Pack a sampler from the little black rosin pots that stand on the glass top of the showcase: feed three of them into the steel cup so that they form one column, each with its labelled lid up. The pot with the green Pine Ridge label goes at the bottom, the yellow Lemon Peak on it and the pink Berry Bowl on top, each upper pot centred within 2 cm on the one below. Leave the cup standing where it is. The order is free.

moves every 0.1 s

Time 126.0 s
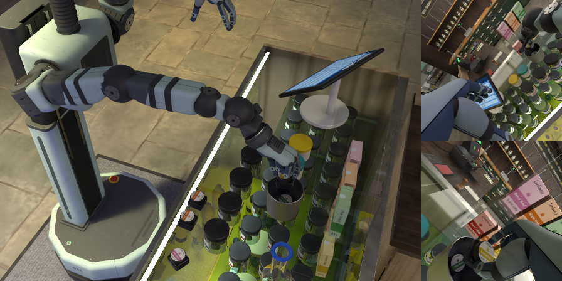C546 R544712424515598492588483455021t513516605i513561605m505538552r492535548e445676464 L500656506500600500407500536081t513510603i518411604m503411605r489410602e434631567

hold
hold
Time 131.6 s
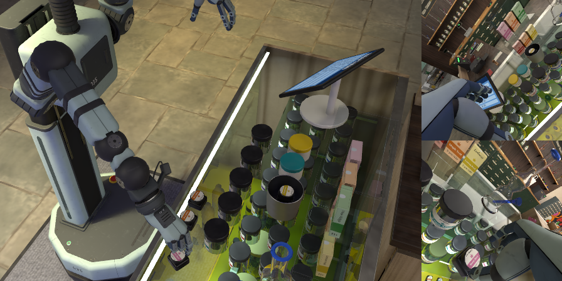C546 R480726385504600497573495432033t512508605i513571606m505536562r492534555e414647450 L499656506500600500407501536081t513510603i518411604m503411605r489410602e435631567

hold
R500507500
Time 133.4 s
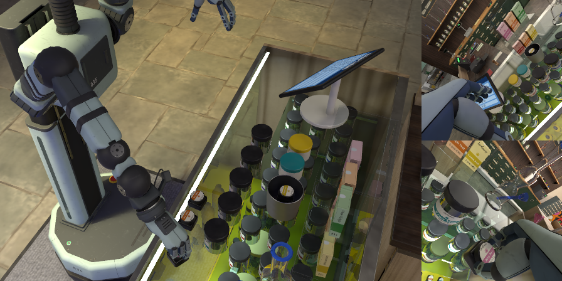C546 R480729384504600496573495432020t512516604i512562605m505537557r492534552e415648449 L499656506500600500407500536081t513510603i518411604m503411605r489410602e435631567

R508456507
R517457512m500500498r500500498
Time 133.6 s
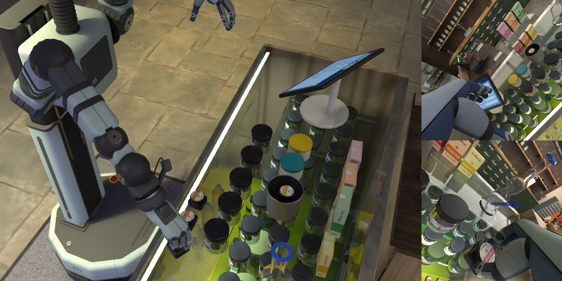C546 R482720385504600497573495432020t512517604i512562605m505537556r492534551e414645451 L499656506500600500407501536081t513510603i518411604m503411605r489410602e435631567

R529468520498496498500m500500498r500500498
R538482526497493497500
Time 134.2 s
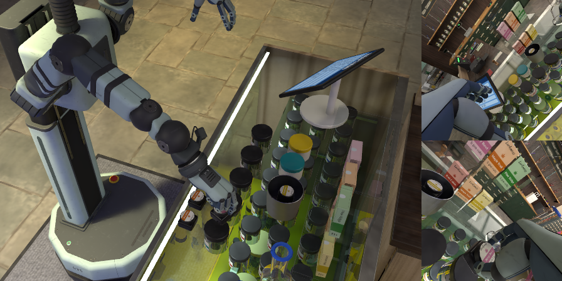C546 R508710401510599494581488443020t512517604i512562605m505538553r492535548e424649458 L500656506500600500407500536081t513510603i518411604m503411605r489410602e435631567

R544499530498493497500
R544499530498493497500r500501499
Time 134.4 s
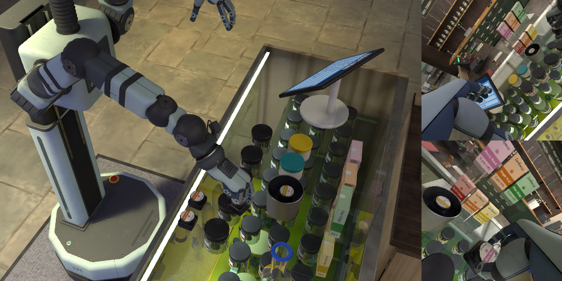C546 R518710407512599493584486448021t512517604i512562605m505538553r492535548e429652460 L499656506500600500407501536081t513510603i518411604m503411605r489410602e435631567

R544500529498493497500
R543501528498494497500
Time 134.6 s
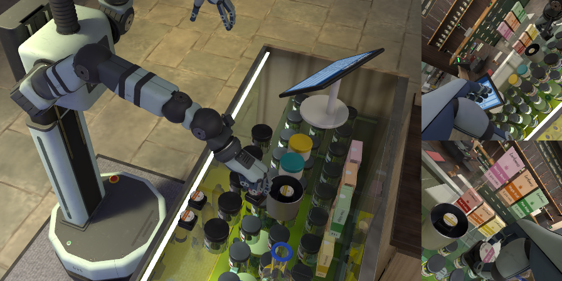C546 R528710413515599492586483452021t512517604i512562605m505538553r492536547e434658461 L499656506500600500407501536081t513510603i518411604m503411605r489410602e435631567

R540503526499496498500
R535504523
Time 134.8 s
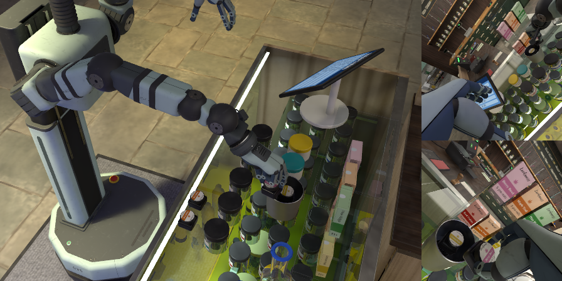C546 R537710418516598492588482455021t512517604i512562605m505538553r492536547e440665462 L500656506500600500407501536081t513510603i518411604m503411605r489410602e435631567

R526504518
R516502512
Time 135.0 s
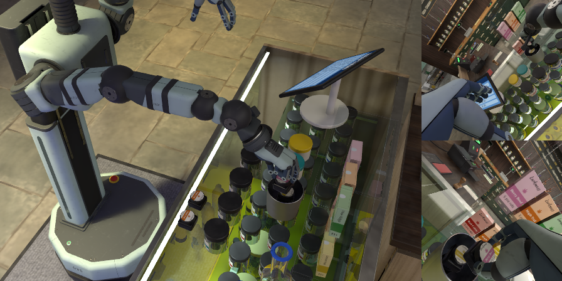C546 R543712422516598492588482455021t512517604i512562605m505538553r492536547e444675463 L500656506500600500407500536081t513510603i518411604m503411605r489410602e434631567

R507500507
R500500503
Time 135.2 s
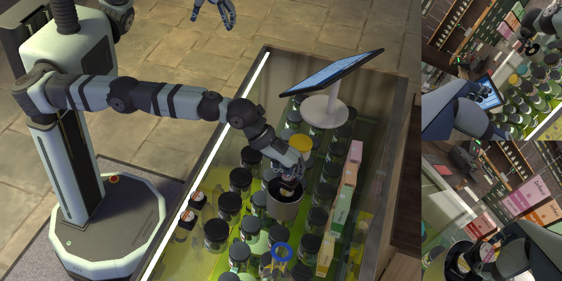C546 R546712424516598492588482455021t512517604i512562605m505538553r492536547e447682463 L500656506500600500407500536081t513510603i518411604m503411605r489410602e434631567

hold
hold
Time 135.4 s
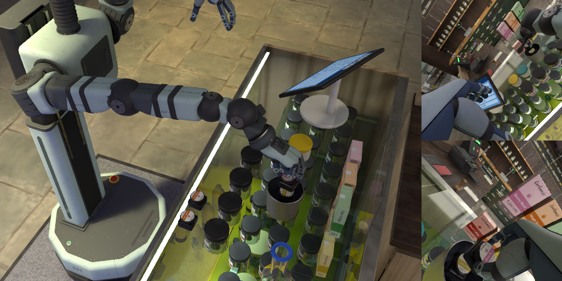C546 R546712424516598492588482455021t512517604i512562605m505538553r492536547e447682463 L499656506500600500407500536081t513510603i518411604m503411605r489410602e434631567

hold
hold
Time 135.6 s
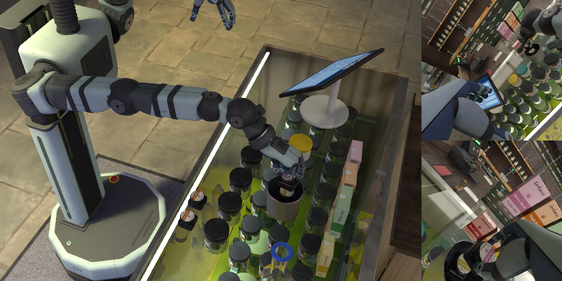C546 R546712424516598492588482455021t512517604i512562605m505538553r492536547e447682463 L499656506500600500407501536081t513510603i518411604m503411605r489410602e434631567

R498507501
R497513501501500501500
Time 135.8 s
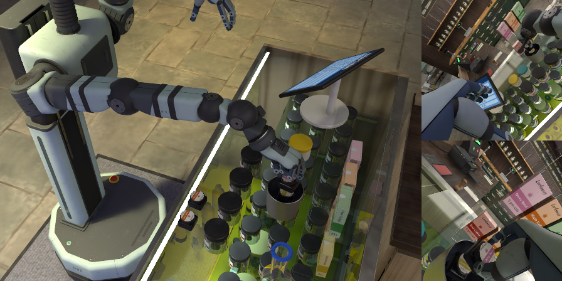C546 R546714424516598492588482455021t512517604i512562605m505538553r492536547e447682463 L499656506500600500407501536081t513510603i518411604m503411605r489410602e434631567

R497513501501500502500
R497510501t500509499i501491499
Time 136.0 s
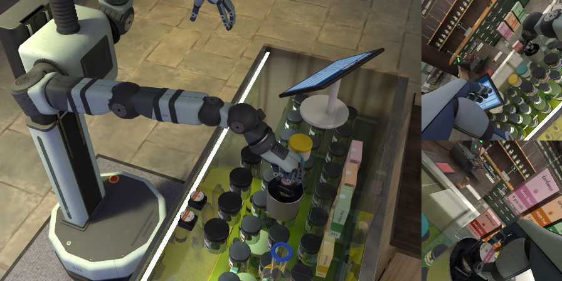C546 R546716423515599493588484455021t512517604i512562605m505538553r492536547e447685462 L499656506500600500407501536081t513510603i518411604m503411605r489410602e434631567

R498507501t500503500i500497500
Rt500499500i500501500
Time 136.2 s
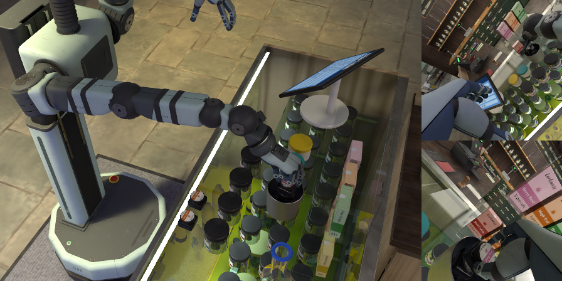C546 R546717423515599493588484455022t512516605i512562606m505538553r492536547e447685462 L500656506500600500407500536081t513510603i518411604m503411605r489410602e434631567

R497502502
Rt500499500
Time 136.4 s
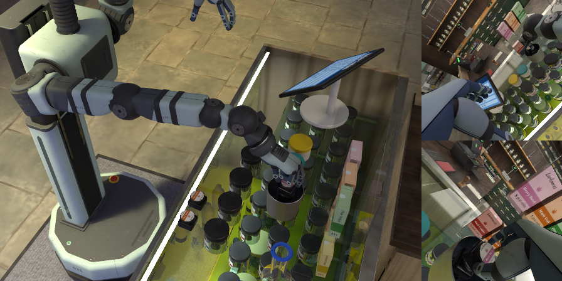C546 R546717424515599493588484455023t512515605i512564606m505538553r492536547e447685462 L499656506500600500407501536081t513510603i518411604m503411605r489410602e434631567

Rt500499500i500501500
Rt500497500i500503500
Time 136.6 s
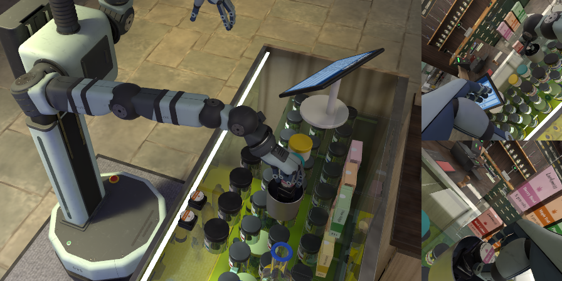C546 R546718423515599493588484455024t512514605i512564606m505538553r492536547e447685462 L499656506500600500407501536081t513510603i518411604m503411605r489410602e434631567

Rt500495500i500505500m500499503r500499502
Rt500496500i500503500m500499506r500499504
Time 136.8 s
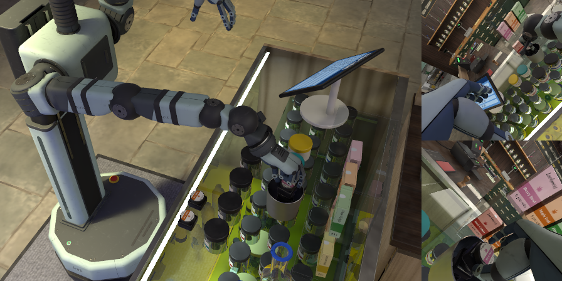C546 R546718424515599493588484455028t512511605i512567606m505537555r492535548e447685462 L499656506500600500407501536081t513510603i518411604m503411605r489410602e434631567

Rt501498500m500499506r500499504
R497495502m500500505r500499505
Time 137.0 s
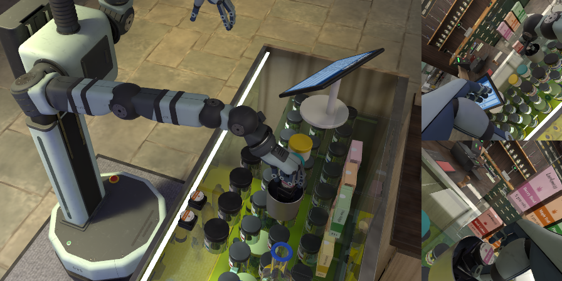C546 R546717424515599493588484455029t512511605i512568606m505536559r492535551e447685462 L499656506500600500407501536081t513510603i518411604m503411605r489410602e434631567

R496487502499500499500m500500503r500499504
R494482502i500501500m500500502r500499504
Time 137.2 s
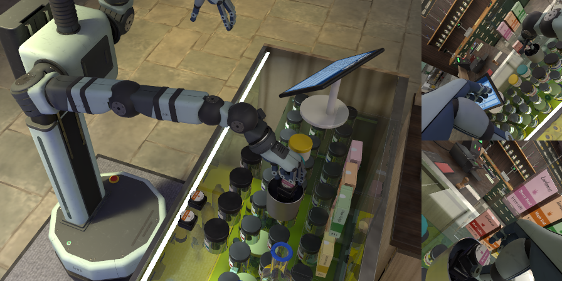C546 R546714424515598492588483455029t513510605i512568606m505537561r492534554e447684462 L500656506500600500407500536081t513510603i518411604m503411605r489410602e434631567

R490483505r500500502
R486486508m500500501
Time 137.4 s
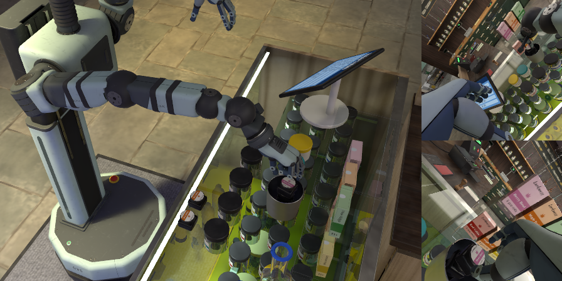C546 R544711425516598492588482455029t513510605i512568606m505536562r492534555e445677464 L500656506500600500407500536081t513510603i518411604m503411605r489410602e434631567

R484486508
R481486509t500497500i501503500
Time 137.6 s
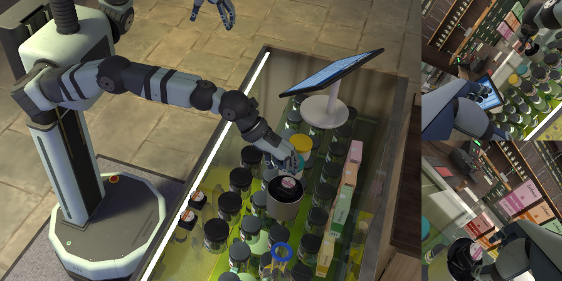C546 R540707426516598492588482455030t513510605i512569606m505536562r492534555e442668466 L499656506500600500407501536081t513510603i518411604m503411605r489410602e434631567

R473486514t500496500i501504500
R465486518t500498500i500501500e471455514
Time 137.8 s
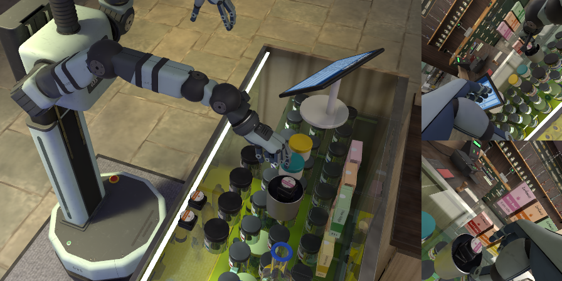C546 R535704429516598492588482456033t513508605i513571606m505536562r492534555e437659469 L500656506500600500407500536081t513510603i518411604m503411605r489410602e434631567

R462487519t500496500i500503500
R464489517t500498500i500502500
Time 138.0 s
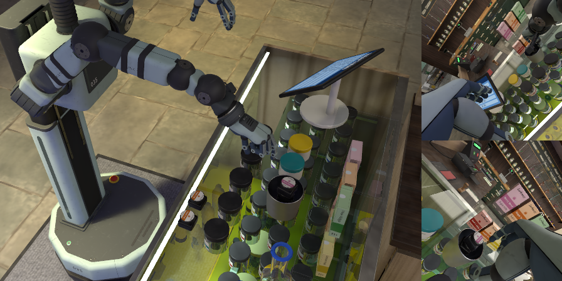C546 R527701433516598492588482456035t513506605i513572606m505536562r492534555e430649472 L499656506500600500407501536081t513510603i518411604m503411605r489410602e434631567

R473492514t500496500i500504500
R482495509
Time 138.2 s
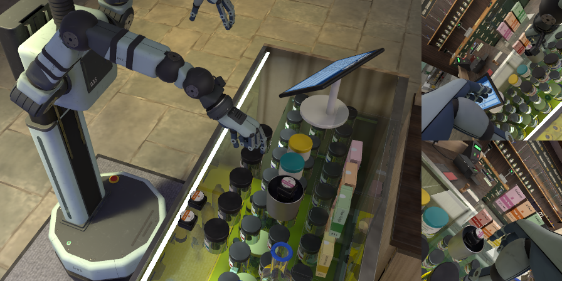C546 R521699436516598492588482456038t512505605i513574606m505536562r492534555e425644475 L499656506500600500407501536081t513510603i518411604m503411605r489410602e435631567

R491499505
R497500502500501500500
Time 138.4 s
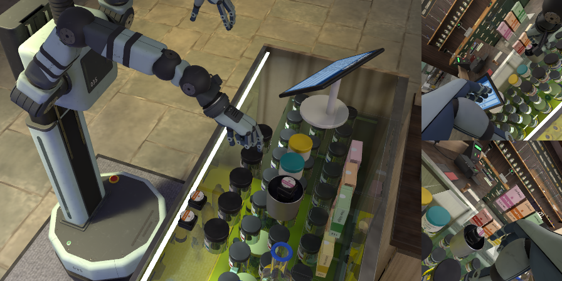C546 R520699437516598492588482456040t512504605i513575606m505536562r492534555e423642476 L500656506500600500407500536081t513510603i518411604m503411605r489410602e435631567

hold
hold
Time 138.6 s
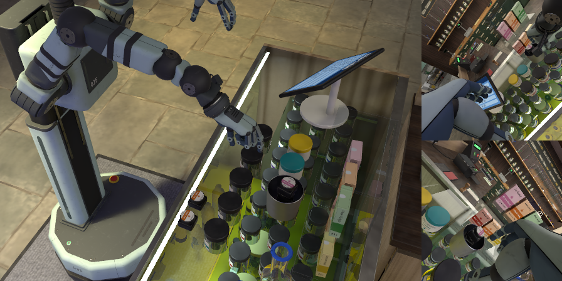C546 R520699437516598492587482455040t512503605i513575606m505536562r492534555e423642476 L500656506500600500407500536081t513510603i518411604m503411605r489410602e435631567

hold
hold
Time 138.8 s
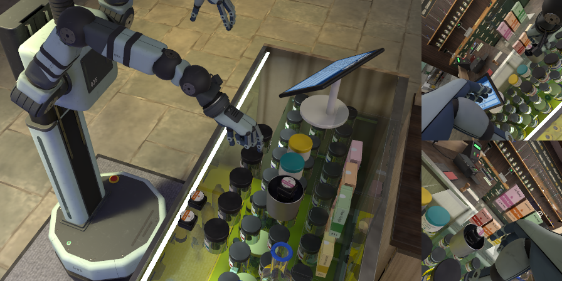C546 R520699437516598492587482455040t512503605i513575606m505536562r492534555e423642476 L499656506500600500407501536081t513510603i518411604m503411605r489410602e435631567

hold
hold
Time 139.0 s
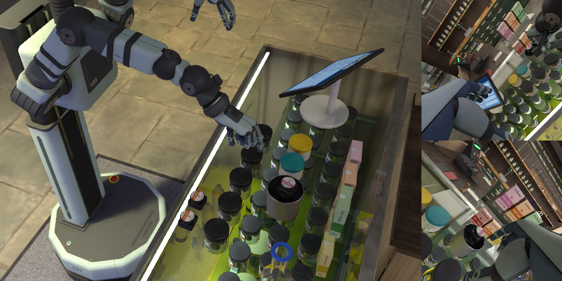C546 R520699437516598492587482455040t512503605i513575606m505536562r492534555e423642476 L499656506500600500407501536081t513510603i518411604m503411605r489410602e435631567

hold
hold
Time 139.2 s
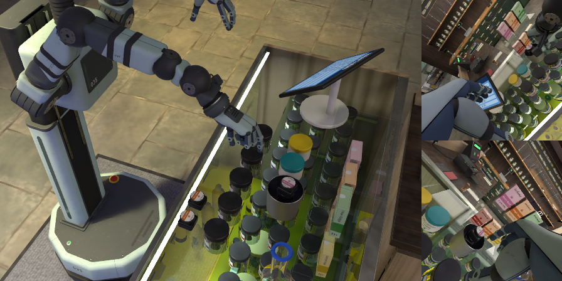C546 R520699437516598492587482455040t512503605i513575606m505536562r492534555e423642476 L499656506500600500407501536081t513510603i518411604m503411605r489410602e435631567

hold
hold
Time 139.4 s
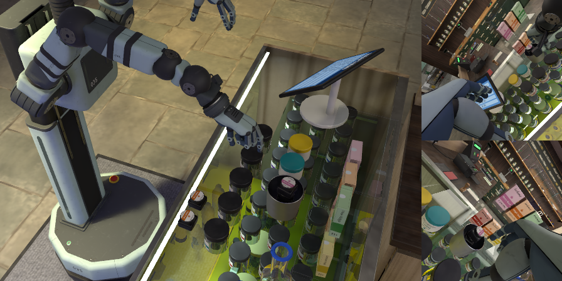C546 R520699437516598492587482455040t512503605i513575606m505536562r492534555e423642476 L499656506500600500407501536081t513510603i518411604m503411605r489410602e435631567

done
